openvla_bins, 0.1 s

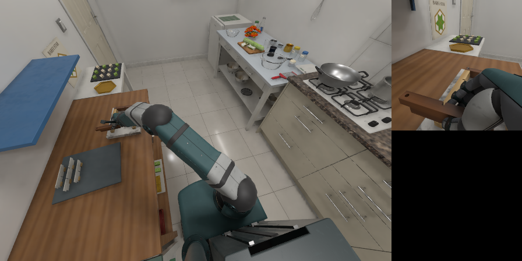R -526 -29 830, -61 58 54, -26 -79 56, 16, tips 15 31 124, 24 62 125, 7 62 125. Base. Camera 753, 0 -58 -81

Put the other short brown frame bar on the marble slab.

141 124 133 128 130 131 3 128 128 128 128 128 128 128 128 128 128 128 128
